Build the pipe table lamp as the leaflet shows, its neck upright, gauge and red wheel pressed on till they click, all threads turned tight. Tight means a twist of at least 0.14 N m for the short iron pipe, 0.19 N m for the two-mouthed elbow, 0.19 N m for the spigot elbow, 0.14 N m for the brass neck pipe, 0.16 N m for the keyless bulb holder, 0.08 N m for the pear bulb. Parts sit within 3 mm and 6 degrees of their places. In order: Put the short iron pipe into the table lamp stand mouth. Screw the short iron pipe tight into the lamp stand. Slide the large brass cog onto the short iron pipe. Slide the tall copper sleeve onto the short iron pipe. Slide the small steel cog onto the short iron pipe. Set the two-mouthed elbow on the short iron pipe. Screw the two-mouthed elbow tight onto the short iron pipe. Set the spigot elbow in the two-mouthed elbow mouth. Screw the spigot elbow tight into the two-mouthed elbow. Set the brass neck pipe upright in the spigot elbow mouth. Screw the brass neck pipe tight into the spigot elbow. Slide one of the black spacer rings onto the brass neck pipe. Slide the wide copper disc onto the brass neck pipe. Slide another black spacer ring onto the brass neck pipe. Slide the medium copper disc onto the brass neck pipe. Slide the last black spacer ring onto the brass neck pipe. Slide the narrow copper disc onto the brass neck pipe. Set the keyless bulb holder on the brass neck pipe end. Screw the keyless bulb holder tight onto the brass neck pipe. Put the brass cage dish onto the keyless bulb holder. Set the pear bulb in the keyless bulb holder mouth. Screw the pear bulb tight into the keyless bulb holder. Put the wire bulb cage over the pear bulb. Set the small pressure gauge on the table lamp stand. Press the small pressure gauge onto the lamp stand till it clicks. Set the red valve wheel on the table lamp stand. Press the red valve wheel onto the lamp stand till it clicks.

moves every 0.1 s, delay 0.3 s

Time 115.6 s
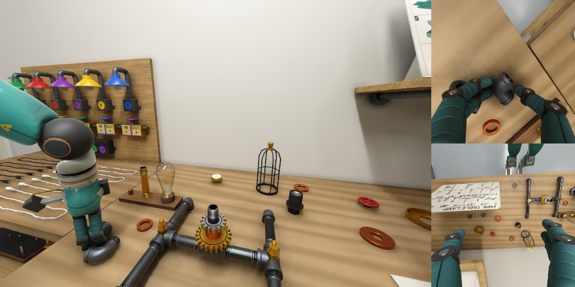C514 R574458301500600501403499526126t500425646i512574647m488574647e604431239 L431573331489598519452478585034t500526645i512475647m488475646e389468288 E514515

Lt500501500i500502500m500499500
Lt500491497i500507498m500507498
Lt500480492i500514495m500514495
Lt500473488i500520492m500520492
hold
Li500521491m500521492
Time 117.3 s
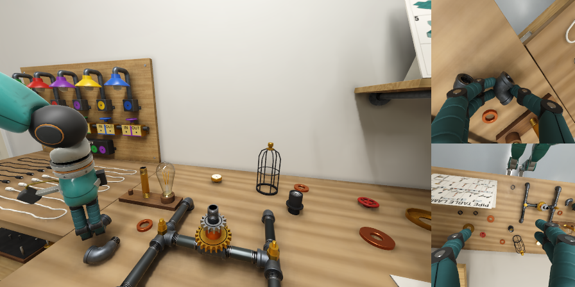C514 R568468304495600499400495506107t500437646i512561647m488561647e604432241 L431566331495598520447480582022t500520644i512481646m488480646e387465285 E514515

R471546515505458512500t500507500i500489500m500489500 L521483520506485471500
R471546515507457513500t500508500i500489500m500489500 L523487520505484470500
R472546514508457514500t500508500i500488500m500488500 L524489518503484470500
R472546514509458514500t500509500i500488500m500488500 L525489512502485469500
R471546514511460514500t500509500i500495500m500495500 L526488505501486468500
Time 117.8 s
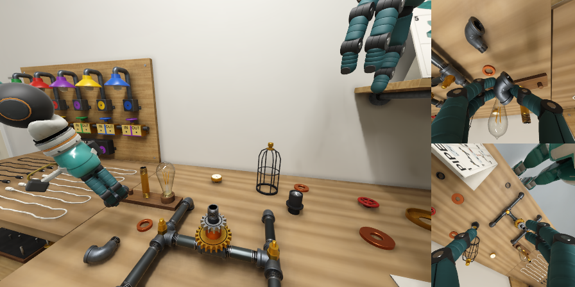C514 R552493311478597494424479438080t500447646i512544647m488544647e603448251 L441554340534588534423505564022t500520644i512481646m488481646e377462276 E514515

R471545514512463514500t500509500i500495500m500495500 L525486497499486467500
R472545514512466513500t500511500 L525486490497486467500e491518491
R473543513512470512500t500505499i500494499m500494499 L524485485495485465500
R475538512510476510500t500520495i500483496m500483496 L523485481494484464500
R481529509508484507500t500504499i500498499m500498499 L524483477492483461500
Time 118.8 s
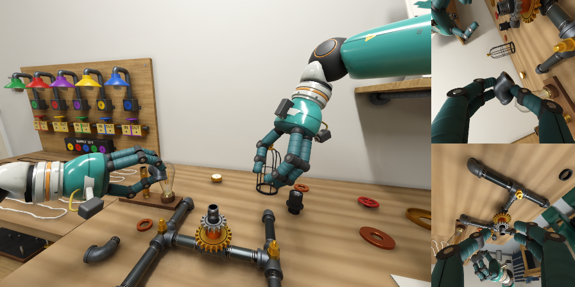C514 R525534324452587486526499404041t500470645i512528646m488528646e587482266 L469536332573516567471595509022t500520644i512481646m488481646e371480270 E514515

L542494475482481460500e548577509
L544503482486482468500e561576504
L541511490491484478500e564565497
L534518494494485486500e559551492
L523520496497488493500e545536491
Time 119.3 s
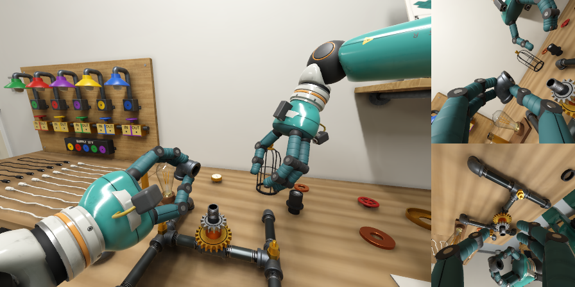C514 R525534324452587486527500404045t500468645i512531647m488531647e587483266 L488530317546494589550584480020t500520644i512483645m488482646e386512274 E514515

L512517498498491497500e528521492
R500500500 L505511499
L502502500500499500500
L500500500
hold
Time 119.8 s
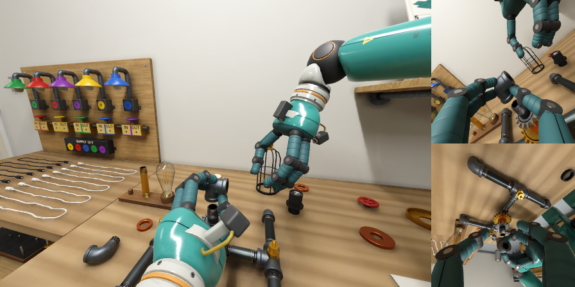C514 R525534324452587486527500404045t500468645i512531647m488531647e587483266 L500539315523496597569571487020t500520644i512483645m488483646e413537271 E514515

L500500499
L499504498500501500500i500518493m500518493
L499508496500503500500
L499507497
hold
hold
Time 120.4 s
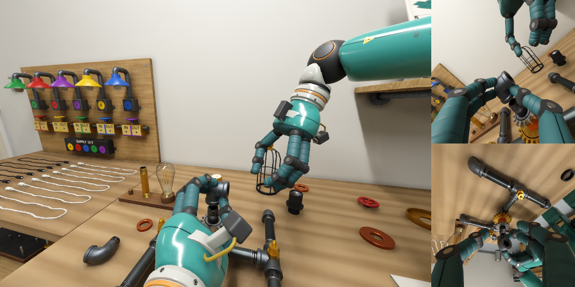C514 R525534324452587486527500404045t500468645i512531647m488531647e587483266 L500540315524496597568572486020t500520644i512483645m488482646e413538270 E514515

hold
L500501500499500500500
L501502501
L501503501
L500504500
hold
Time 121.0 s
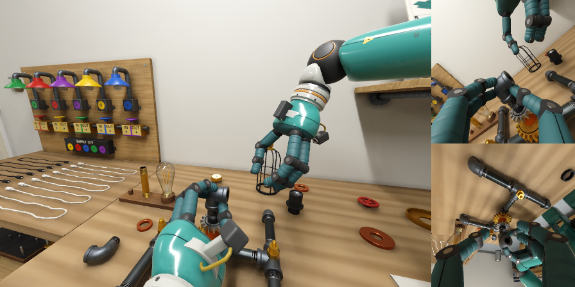C514 R525534324452587486527500404045t500468645i512531647m488531647e587483266 L500542314525497597568572485020t500520644i512483645m488482646e412538269 E514515

hold
L500501500499499501500
L501501499
L500500498
L501499498
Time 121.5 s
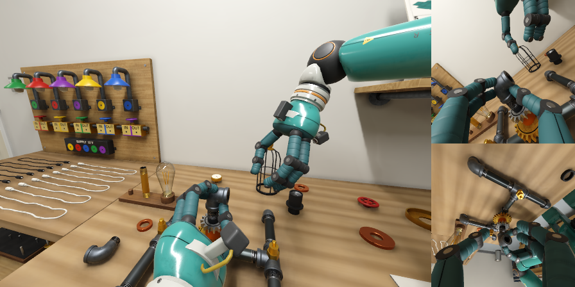C514 R525534324452587486527500404045t500468645i512531647m488531647e587483266 L501543314525496597568572485020t500519644i512482646m488482646e412538269 E514515

L500499498
hold
L499499500
L498499500
L498499501
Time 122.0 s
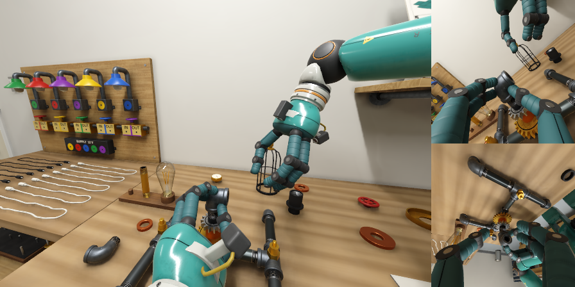C514 R525534324452587486527500404045t500468645i512531647m488531647e587483266 L500543313524497597568572485017t500517643i512483646m488483646e413538269 E514515

L498499502
L499500503
L499500504
hold
L500499504
L501499504
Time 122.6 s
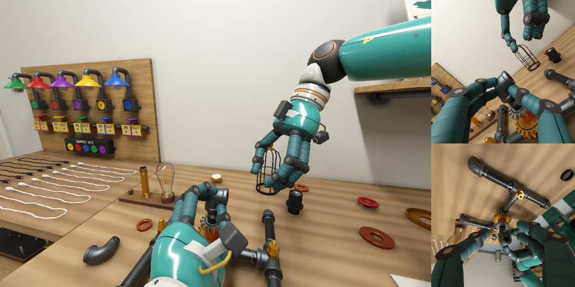C514 R525534324452587487527500404045t500468645i512531647m488531647e587483266 L500543314525497597568572484016t500517644i512484646m488483646e412538269 E514515

hold
L502499502
L502499501
L501499501
L500500501
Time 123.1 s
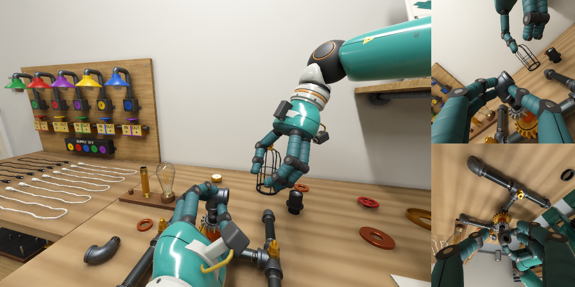C514 R525534324452587487527500404045t500468645i512531647m488531647e587483266 L500543314525498597568572484016t500517644i512484646m488483646e412538269 E514515

hold
L500501501
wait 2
L498500501500508500500e485488507
L497499501500514500500
L498498501500511500500
L499497501
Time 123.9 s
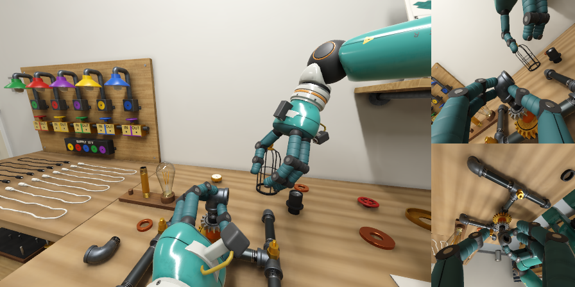C514 R525534324452587486527500404045t500468645i512531647m488531647e587483266 L500543314525497597568572485016t500517643i512484646m488483646e412539268 E514515

hold
hold
L500498501501500499500t500479490m500515494
hold
hold
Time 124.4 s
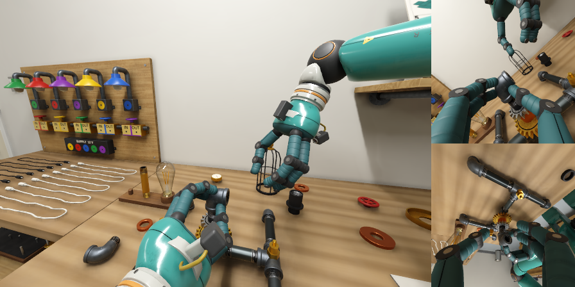C514 R525534324452587486527500404045t500468645i512531647m488531647e587483266 L500543314538498592565572475016t500517644i512484646m488484646e404533271 E514515

R508496498502499497500
R516492497504497493500 L500499501t500484493i500512496m500512496
R521489495505495489500 Lt500494498i500504499m500504499
R523488494506494485500 L500499499t500501500i500499500m500499500
R526487494508492482500 L496500491t500502500i500498500m500498500
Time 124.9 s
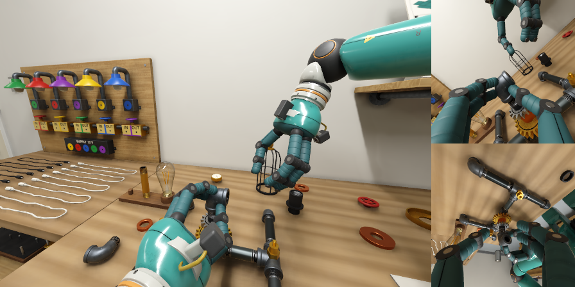C514 R526533324453588487527500404045t500468645i512531647m488531647e588482265 L500542314538498592565572475016t500517644i512484646m488484646e404533271 E514515

R526486494508492481500 L493501482t500502500i500496500m500496500e495503494
R525486494506492483500 L492502480499500502500t500504500i500494500m500494500e495502494
R523487495505493485500 L493501483499500505500t500505501i500494501e495501495
R520490496504495488500 L495498489499500514500t500513501i500487501m500487501e497496502
R515493497502497492500 L497495494498501525500t500520501i500480501m500481501e500489512
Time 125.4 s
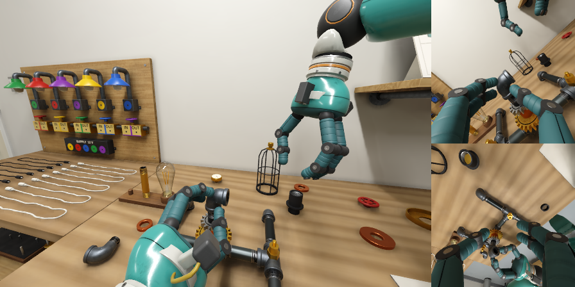C514 R540527321481598495539503408045t500468645i512531647m488531647e593471263 L498542310538497592565572476021t500520644i512483646m488482646e403533269 E514515

R508495498 L499491501496503537500t500516500i500483500e504479524
R503499499500499499500 L501489505495507545500t500509500e510470534
L503488507495511549500e514461541
L505490507495515550500e518455541
L506491507494519549500e519447539
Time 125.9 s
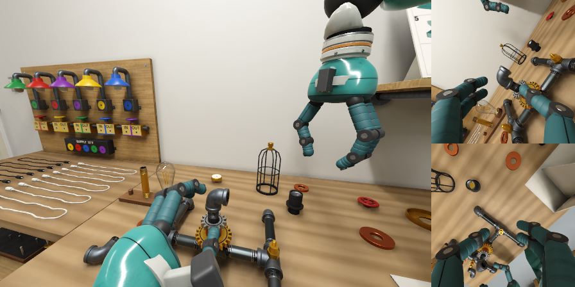C514 R549522319500600500547500412045t500468645i512531647m488531647e596464261 L496541305538514592535589472058t500539645i512463647m488463647e402529274 E514515

R499499500 L506493506492522547500e518443534
L506493506491526545500e515441528
L506494506490530543500e513441521
L507494506489533540500
L507494506488535536500
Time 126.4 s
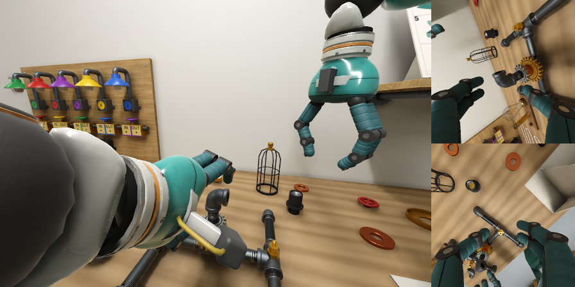C514 R549522319500600500548500412045t500468645i512531647m488531647e596464261 L498537308532555577444577469065t500542645i512459647m488460647e411503294 E514515

L508494505487538533500
L508494506486541531500
L508494506485542526500
L509495505484543522500
L509495505483542518500
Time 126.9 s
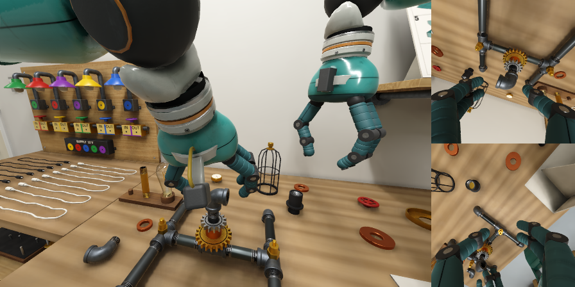C514 R549522319500600500548500412045t500468645i512531647m488531647e596464261 L501534311520586547402514514065t500542645i512459647m488460647e418475302 E514515

L509495506484539515500
L508495505487531510500
L506496503490522506500
L502498502494512502500
hold
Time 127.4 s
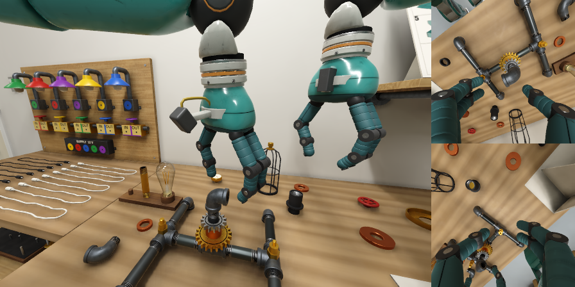C514 R549522319500600500548500412045t500468645i512531647m488531647e596464261 L506531314504599510439495579065t500542645i512459647m488460647e429467303 E514515

L499500500500501500500
L500500500
hold
L500501500
L496508502
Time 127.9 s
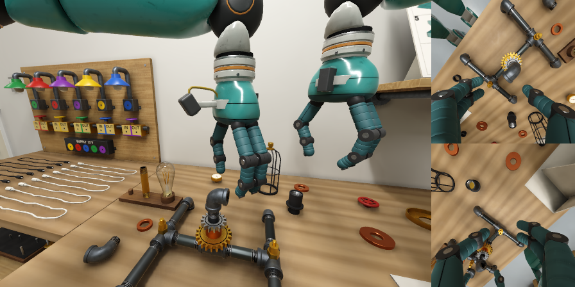C514 R549522319500600500548500412045t500468645i512531647m488531647e596464261 L507530315500600499457501590065t500542645i512459647m488460647e433467304 E514515

L493517504
L494522503
L498522501
L506515496
L513506492
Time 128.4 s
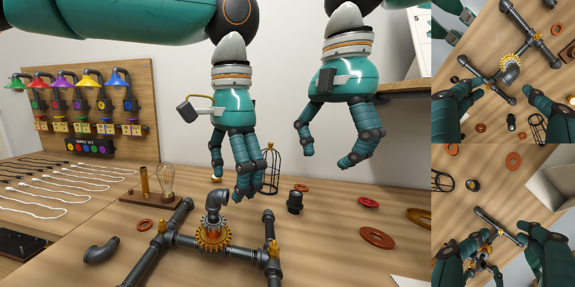C514 R549522319500600500548500412045t500468645i512531647m488531647e596464261 L506534316500600500457500590065t500542645i512459647m488460647e432469304 E514515

L514501487
L511500483
L504500480
L499500479e498496500
R500500500 L492500482
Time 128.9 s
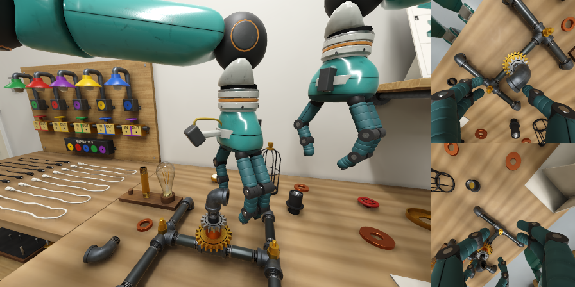C514 R549522319500600500548500412045t500468645i512531647m488531647e596464261 L509540313500600500457500590065t500542645i512459647m488460647e435473304 E514515

L487500485
L483500490
L481500495
L480500501
L481500507
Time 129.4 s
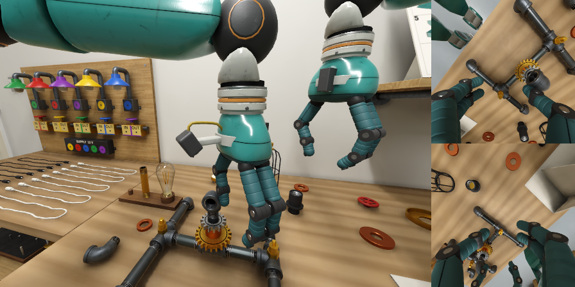C514 R549522319500600500548500412045t500468645i512531647m488531647e596464261 L508540303500600500457500590065t500542645i512459647m488460647e433472304 E514515

L484501513t500501501
L489501517t500502501
L495500519
L500500520
L506500519t500502500
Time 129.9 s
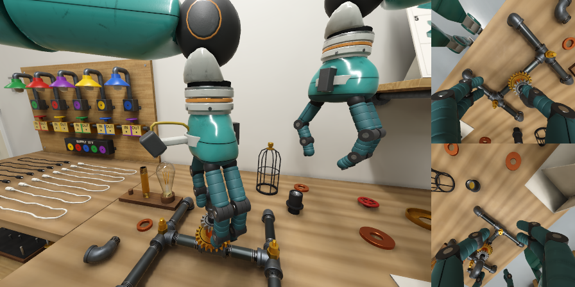C514 R549522319500600500548500412045t500468645i512531647m488531647e596464261 L498540304500600500457500590064t500540645i512459647m488460647e424472303 E514515

L512500516
L517500511501500500500
L520500507t500501499
L520500501
L519500494e518498501
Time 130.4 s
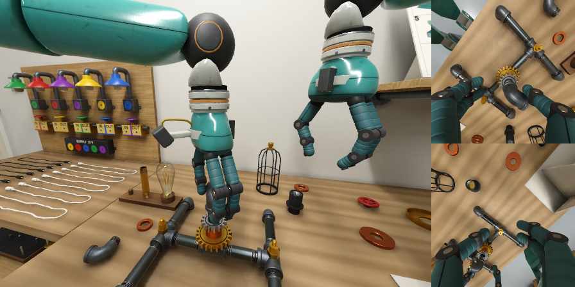C514 R549522319500600500548500412045t500468645i512531647m488531647e596464261 L499540314500600499457501590066t500542646i512459647m488460647e426473303 E514515

L516500488
L513500484t500498500
L507501481t500497500
L502500480t500496500
L495500481
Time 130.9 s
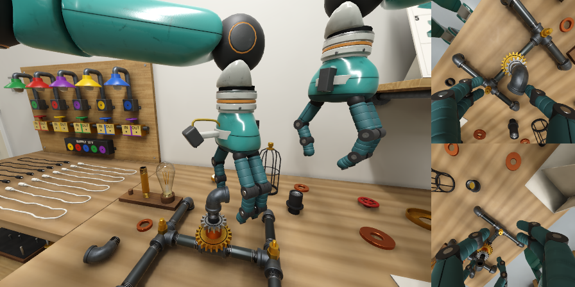C514 R549522319500600500548500412045t500468645i512531647m488531647e596464261 L509541313500600500457500590068t500545645i512459647m488460647e435473304 E514515

L489500483t500496500
L484501487
L481501492
L480500499
L480500505t500501500
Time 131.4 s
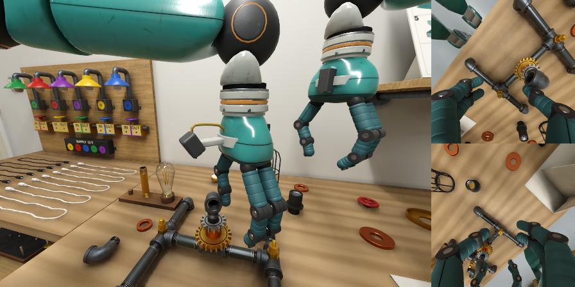C514 R549522319500600500548500412045t500468645i512531647m488531647e596464261 L509541303500600501457500590065t500541645i512459647m488460647e434473304 E514515

L483500510t500502500
L486500515
L492501518t500503501
L497501520t500504501
L504500520e507497501
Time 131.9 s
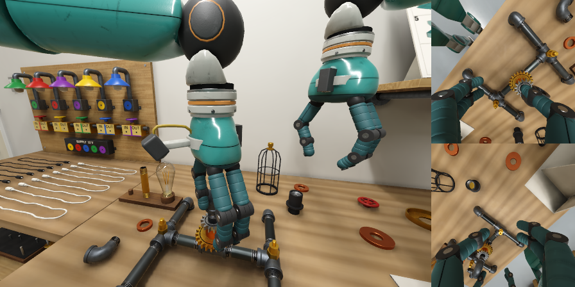C514 R549522319500600500548500412045t500468645i512531647m488531647e596464261 L499541303500600500457500590063t500539645i512459647m488460647e424472303 E514515

L510500518t500503500
L515500513
L518500509
L520500503
L520500497
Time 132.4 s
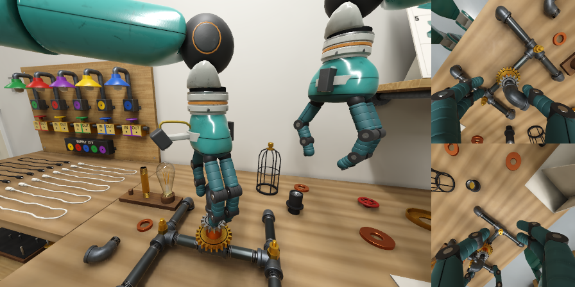C514 R549522319500600500548500412045t500468645i512531647m488531647e596464261 L498541314500600500457500590066t500542646i512459647m488460647e425472303 E514515

L518500491t500499499
L515500486t500498499
L509500482t500497499
L504500480t500496500
L498500481
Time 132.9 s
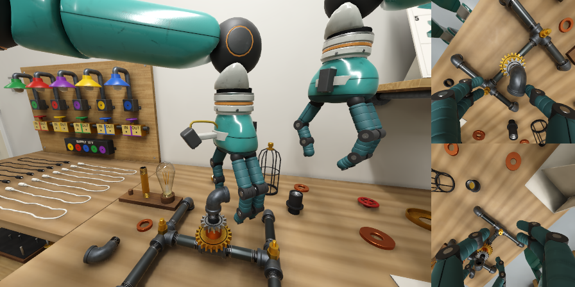C514 R549522319500600500548500412045t500468645i512531647m488531647e596464261 L508541314500600500457500590069t500545646i512459647m488460647e435473304 E514515

L492500482t500496500
L486501485t500497500
L483501489
L480501496
L480500502e482495498
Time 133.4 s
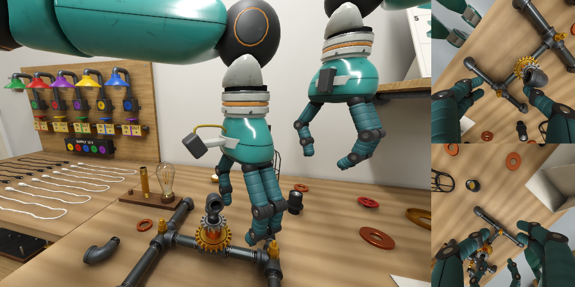C514 R549522319500600500548500412045t500468645i512531647m488531647e596464261 L509541304500600501457500590065t500542645i512459647m488460647e435473304 E514515

L482500508t500502501
L484500513
L489500517t500503501
L494500518t500503500
L498501513t500503500
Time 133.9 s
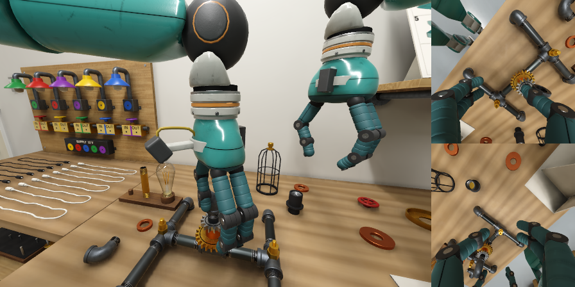C514 R549522319500600500548500412045t500468645i512531647m488531647e596464261 L500541303500600500457500590063t500539645i512459647m488460647e425472303 E514515

Lt500503500
hold
Lt500502500
L500500501
L503500507t500502499
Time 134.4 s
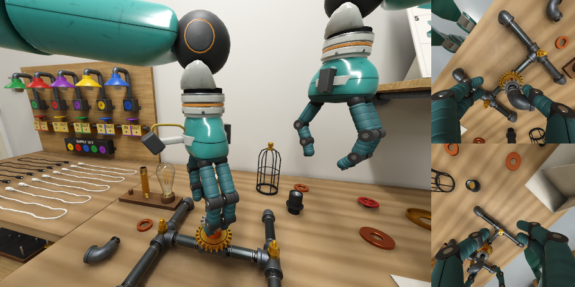C514 R549522319500600500548500412045t500468645i512531647m488531647e596464261 L496542310500600500457500590065t500542646i512459647m488460647e423472303 E514515

L507500514
L513500515
L517500512
L519500506t500499500
L520499500
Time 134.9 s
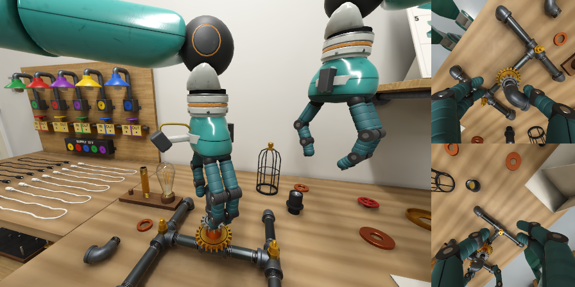C514 R549522319500600500548500412045t500468645i512531647m488531647e596464261 L498542313500600500456500590067t500544645i512459647m488460647e424472303 E514515

L519499494t500498500
L517500488t500497501
L512501484
L507501481t500496501
L501500480t500496500e500496500
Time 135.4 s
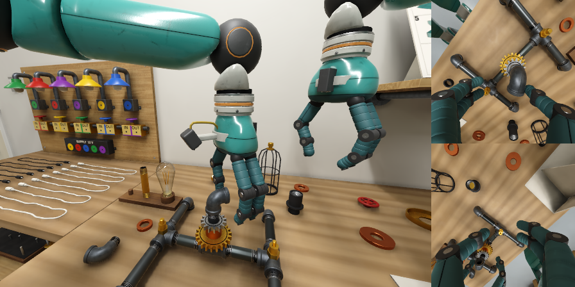C514 R549522319500600500548500412045t500468645i512531647m488531647e596464261 L508542314500600500457500590068t500545645i512459647m488460647e434473304 E514515

L495500481
L488500484
L484501487
L481501493
L480501498
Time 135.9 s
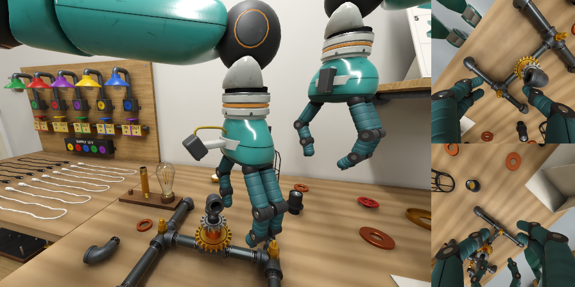C514 R549522319500600500548500412045t500468645i512531647m488531647e596464261 L509542304500600501457500590065t500541646i512459647m488460647e436473304 E514515

L480500505
L482500510t500502500
L487500515
L492500519t500503500
L498500521
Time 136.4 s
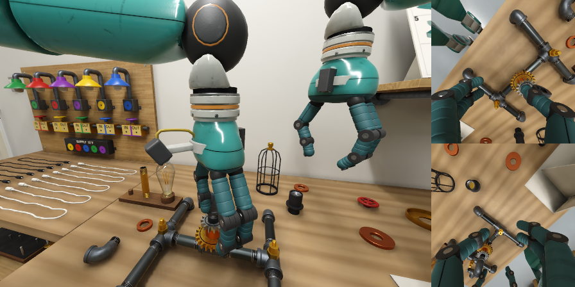C514 R549522319500600500548500412045t500468645i512531647m488531647e596464261 L499542303500600500457500590063t500539646i512459647m488460647e426472303 E514515

L504501520t500504500
L510501517
L515500514t500503499
L519499508
L519500503
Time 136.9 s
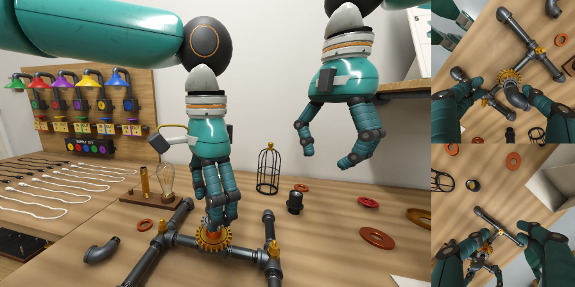C514 R549522319500600500548500412045t500468645i512531647m488531647e596464261 L498542313500600500456500590065t500542646i512459647m488460647e424473303 E514515

L513500500t500499500
Lt500498500
Lt500497501
L500500500
Lt500499501i500503500m500503500
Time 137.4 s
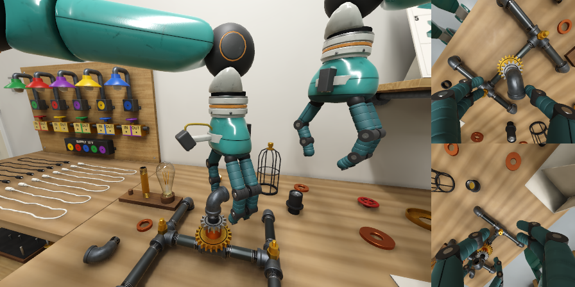C514 R549522319500600500548500412045t500468645i512531647m488531647e596464261 L505542316500600500457500590069t500545645i512459647m488460647e432474304 E514515

L496501503500495500500i500505500m500505500
L491501507500490500500i500505500
L489501509500488500500i500505500m500505500e492497499
L490501508500489500500t500495499m500503499e493497499
L494501505500493500500t500479496i500514497m500515497e496498500
Lt500495500i500502500m500501500
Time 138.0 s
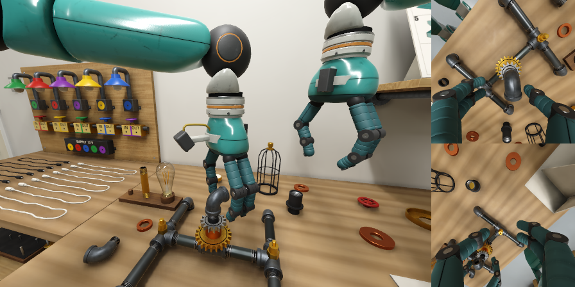C514 R549522319500600500548500412045t500468645i512531647m488531647e596464261 L504542317500600500450500587064t500544646i512463647m488463647e431474304 E514515

Lt500499500i500500501m500500501
Lt500499501i500501501m500501501
Li500504500m500504500
Li500505500m500505500
Lt500496500i500505500m500505500
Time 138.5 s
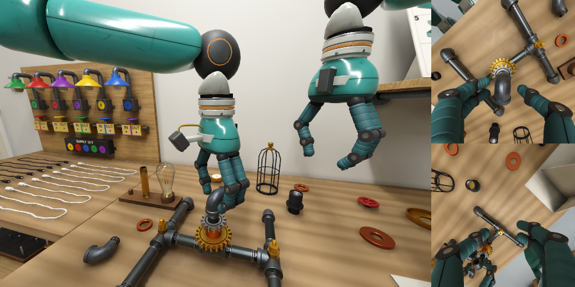C514 R549522319500600500548500412045t500468645i512531647m488531647e596464261 L501543319500600500441500581048t500535645i512470646m488470646e429473304 E514515

Lt500496500i500505500m500505500
Lt500496500i500505500m500505500
Lt500496500i500505500m500505500
Lt500496500i500505500m500500501
Lt500496500i500505500m500499500
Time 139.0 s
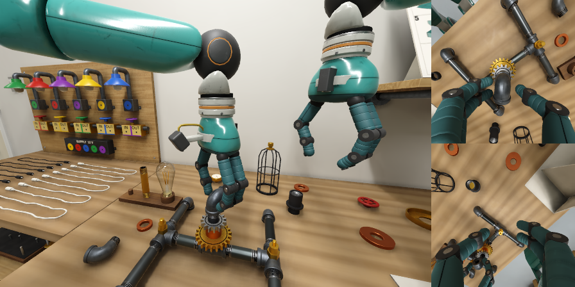C514 R549522319500600500548500412045t500468645i512531647m488531647e596464261 L501543319500600500441500581036t500529645i512476646m488476646e429473304 E514515

Lt500496500i500505500
Lt500496500i500499500
Lt500496501i500499500
Lt500499501
Lt500486494i500515495m500513496
Lt500469483i500529487m500527489
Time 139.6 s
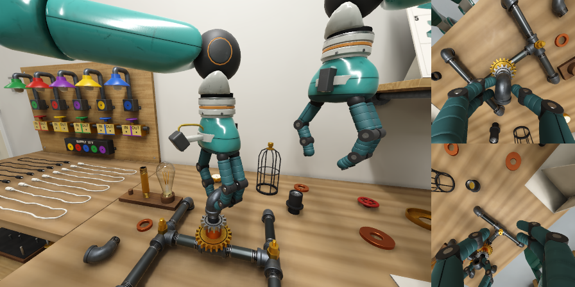C514 R549522319500600500548500412045t500468645i512531647m488531647e596464261 L501543319500600500441500581025t500521645i512480647m488477647e429473304 E514515

Lt500458470i500539479m500537481
Li500537479m500535482
Lt500459470i500538479m500535482
hold
L500498500500506500500t500459471
L501498499501513500500
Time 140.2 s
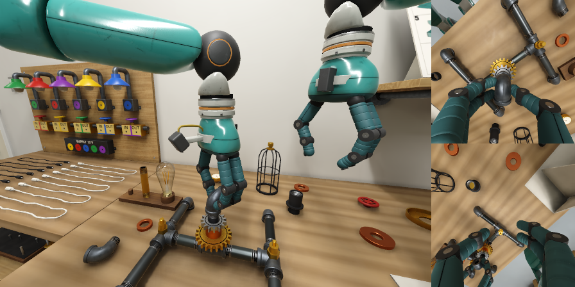C514 R549522319500600500548500412045t500468645i512531647m488531647e596464261 L501543319500600500441500581019t500518644i512483646m488481646e429473304 E514515

L501498499501516500500
L501498499501517500500t500462475i500535482m500531485
L500498499501517501500t500467480i500531485m500527488
L500498499501517501500t500470483i500529487m500525490
L500499499501517500500
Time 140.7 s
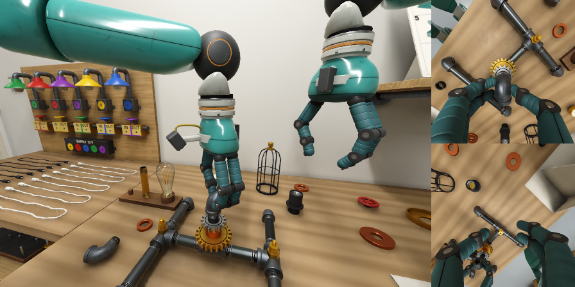C514 R549522319500600500548500412045t500468645i512531647m488531647e596464261 L501543319501600499457501590019t500518644i512482646m488481646e429473304 E514515

L500499499501517500500
L500499499500516500500
L500499499500516500500t500467481i500531486m500527489
L500499498501517500500t500464477i500534483m500530486
L500499498501517500500t500460473i500537480m500533484
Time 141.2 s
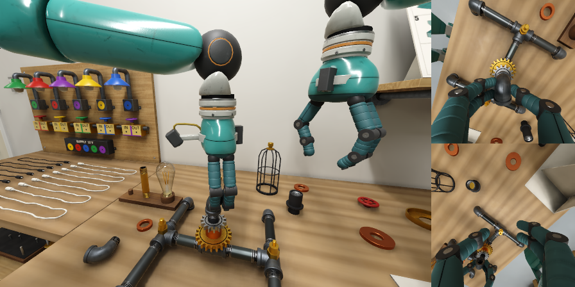C514 R549522319500600500548500412045t500468645i512531647m488531647e596464261 L501543318500600500488500599019t500518644i512482646m488481646e429474304 E514515

L500499498501517500500t500459470i500539478m500534482
L500498499501517500500m500533483e500495500
L500498499501517500500
L500498499501517500500
L500498499500518499500
